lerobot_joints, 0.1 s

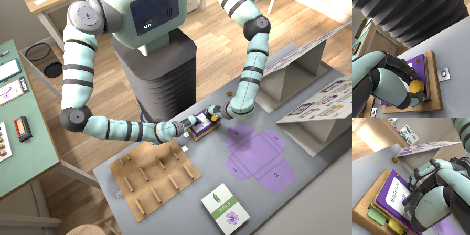R joints 54 50 -89 94 -24 21 64, 385 -55 32, 4 42 -91, 8 90 43, 0, tips 18 37 68, 14 43 105, 5 37 63. L joints 70 22 -84 62 142 -91 -82, 411 26 38, -1 0 -100, 88 47 -1, 20, tips 11 -22 105, 20 -55 105, 5 -55 106. Torso joints 287. Base. Camera 714 -304 819, -45 22 -86, 57 82 -9
{"right_j1.pos": 54.0, "right_j2.pos": 49.9, "right_j3.pos": -88.7, "right_j4.pos": 94.3, "right_j5.pos": -24.1, "right_j6.pos": 20.6, "right_j7.pos": 64.3, "right_grip.pos": 0, "right_thumb_x.pos": 17.9, "right_thumb_y.pos": 37.2, "right_thumb_z.pos": 67.6, "right_index_x.pos": 14.0, "right_index_y.pos": 42.9, "right_index_z.pos": 105.4, "right_middle_x.pos": 5.2, "right_middle_y.pos": 36.5, "right_middle_z.pos": 62.5, "left_j1.pos": 70.0, "left_j2.pos": 22.1, "left_j3.pos": -83.6, "left_j4.pos": 61.7, "left_j5.pos": 141.5, "left_j6.pos": -90.6, "left_j7.pos": -81.7, "left_grip.pos": 25, "left_thumb_x.pos": 11.3, "left_thumb_y.pos": -22.2, "left_thumb_z.pos": 104.5, "left_index_x.pos": 20.0, "left_index_y.pos": -55.2, "left_index_z.pos": 105.1, "left_middle_x.pos": 5.2, "left_middle_y.pos": -54.6, "left_middle_z.pos": 106.0, "t1.pos": 286.6, "forward.pos": 0.0, "left.pos": 0.0, "turn_left.pos": 0.0}

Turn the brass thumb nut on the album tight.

{"right_j1.pos": 54.0, "right_j2.pos": 49.7, "right_j3.pos": -88.8, "right_j4.pos": 94.1, "right_j5.pos": -24.1, "right_j6.pos": 20.4, "right_j7.pos": 64.4, "right_grip.pos": 0, "right_thumb_x.pos": 18.2, "right_thumb_y.pos": 37.8, "right_thumb_z.pos": 67.7, "right_index_x.pos": 13.1, "right_index_y.pos": 45.8, "right_index_z.pos": 105.3, "right_middle_x.pos": 5.3, "right_middle_y.pos": 36.3, "right_middle_z.pos": 62.8, "left_j1.pos": 69.1, "left_j2.pos": 27.1, "left_j3.pos": -84.3, "left_j4.pos": 68.9, "left_j5.pos": 137.5, "left_j6.pos": -78.1, "left_j7.pos": -73.8, "left_grip.pos": 29, "left_thumb_x.pos": 12.1, "left_thumb_y.pos": -22.0, "left_thumb_z.pos": 104.4, "left_index_x.pos": 20.1, "left_index_y.pos": -57.4, "left_index_z.pos": 105.0, "left_middle_x.pos": 5.2, "left_middle_y.pos": -57.6, "left_middle_z.pos": 105.0, "t1.pos": 286.1, "forward.pos": -0.1, "left.pos": -0.2, "turn_left.pos": 0.0}
